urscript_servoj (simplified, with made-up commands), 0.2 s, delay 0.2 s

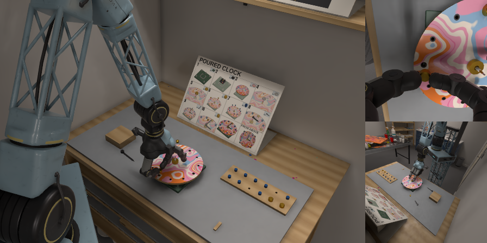R joints -50 28 -14 136 25 12 -13, 435 286 941, 10 4 -99, 88 46 11, 9, tips 0 -18 159, 30 95 176, 0 14 160, -30 95 176. Torso joints 583. Camera 164 -516 1778, 32 74 -59, 92 -39 2
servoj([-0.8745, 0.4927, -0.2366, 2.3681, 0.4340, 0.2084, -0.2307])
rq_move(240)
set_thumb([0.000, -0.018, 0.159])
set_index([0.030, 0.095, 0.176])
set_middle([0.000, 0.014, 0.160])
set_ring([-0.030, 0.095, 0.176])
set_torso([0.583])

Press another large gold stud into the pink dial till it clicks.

servoj([-0.8659, 0.5066, -0.2189, 2.3714, 0.4383, 0.1877, -0.2379])
rq_move(255)
set_thumb([0.000, -0.006, 0.151])
set_index([0.030, 0.096, 0.176])
set_middle([0.000, -0.004, 0.149])
set_ring([-0.030, 0.094, 0.177])
